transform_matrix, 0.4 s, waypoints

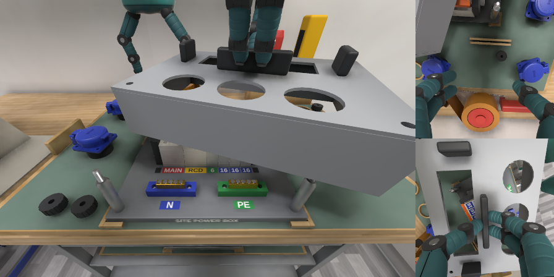R 386 -50 193, 0 0 -100, -93 36 0, 5, tips 0 -11 143, 12 11 145, -12 11 146. L 554 101 139, 1 0 -100, 0 100 0, 79, tips 0 48 146, 12 -47 147, -12 -47 147. Base. Head 0 37. Camera 195 0 216, 80 0 -60, 0 -100 0
right matrix: -0.356 -0.935 -0.001 0.386 -0.935 0.356 -0.005 -0.050 0.005 -0.001 -1.000 0.193; gripper: 0.005; thumb: 0.000 -0.011 0.143; index: 0.012 0.011 0.145; middle: -0.012 0.011 0.146
left matrix: -1.000 -0.001 0.006 0.554 -0.001 1.000 -0.003 0.101 -0.006 -0.003 -1.000 0.139; gripper: 0.079; thumb: 0.000 0.048 0.146; index: 0.012 -0.047 0.147; middle: -0.012 -0.047 0.147
base: 0.000 0.000 0.000
head: -0.002 0.648

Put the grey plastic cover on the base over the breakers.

right matrix: -0.001 -1.000 -0.001 0.374 -1.000 0.001 0.000 0.001 0.000 0.001 -1.000 0.189; gripper: 0.000; thumb: 0.000 0.003 0.136; index: 0.012 0.001 0.141; middle: -0.012 0.000 0.141
left matrix: -1.000 0.003 0.006 0.553 0.003 1.000 -0.003 0.101 -0.006 -0.003 -1.000 0.138; thumb: 0.000 0.049 0.146; index: 0.012 -0.048 0.147; middle: -0.012 -0.048 0.147
head: -0.002 0.646
